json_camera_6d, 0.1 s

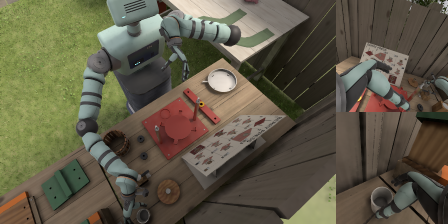R -127 449 789, 46 61 65, -55 76 -33, 76, tips 13 -5 104, 18 84 106, 3 84 105. L 22 -160 760, -43 89 17, -88 -45 14, 81, tips 13 10 103, 18 -89 104, 3 -89 105. Base. Camera 966, -5 -43 -90
{"right": {"position": [-0.127, 0.449, 0.789], "rotation": [0.696, 0.210, -0.687, -0.555, 0.764, -0.329], "gripper": 0.076, "thumb": [0.013, -0.005, 0.104], "index": [0.018, 0.084, 0.106], "middle": [0.003, 0.084, 0.105]}, "left": {"position": [0.022, -0.160, 0.760], "rotation": [-0.202, 0.086, -0.976, -0.881, -0.451, 0.143], "gripper": 0.081, "thumb": [0.013, 0.010, 0.103], "index": [0.018, -0.089, 0.104], "middle": [0.003, -0.089, 0.105]}, "base": [0.000, 0.000, 0.000]}

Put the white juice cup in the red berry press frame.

{"right": {"position": [-0.117, 0.465, 0.808], "rotation": [0.695, 0.209, -0.688, -0.556, 0.763, -0.330], "gripper": 0.075, "thumb": [0.013, -0.005, 0.104], "index": [0.018, 0.083, 0.106], "middle": [0.003, 0.085, 0.105]}, "left": {"position": [0.022, -0.159, 0.760], "rotation": [-0.201, 0.086, -0.976, -0.881, -0.452, 0.142], "gripper": 0.081, "thumb": [0.013, 0.010, 0.103], "index": [0.018, -0.089, 0.104], "middle": [0.003, -0.089, 0.105]}, "base": [0.000, 0.000, 0.000]}
